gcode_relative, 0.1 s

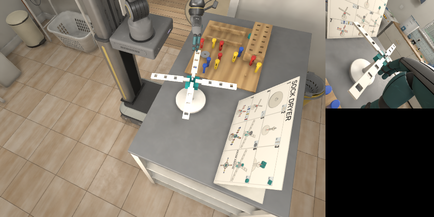R 408 -101 1071, -2 -1 -100, 28 -96 1, 66, tips 12 0 104, 18 79 105, 3 79 106. Base. Camera 595 -787 1717, -26 43 -87, 91 40 -7

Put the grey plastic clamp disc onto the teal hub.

G91 G1 X3.3 Y23.1 Z-5.9 A-0.4 B-0.4 C1.1 S66.4
